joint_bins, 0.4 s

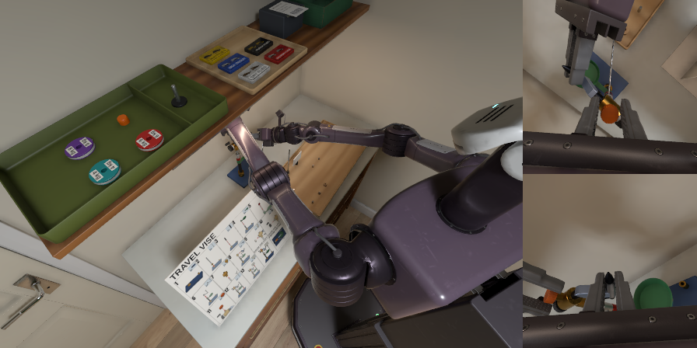R joints 67 5 -81 52 -11 -5 -63, 735 163 217, 64 68 -35, 29 -64 -71, 12. L joints 72 0 11 32 -2 -110 60, 700 225 267, -11 -18 -98, -87 49 1, 28. Torso joints 834. Base. Camera 15 390 988, 55 -20 -81, -41 -91 -5

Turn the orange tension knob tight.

128 128 128 128 128 128 128 1 125 127 127 133 130 128 130 77 128 128 128 128
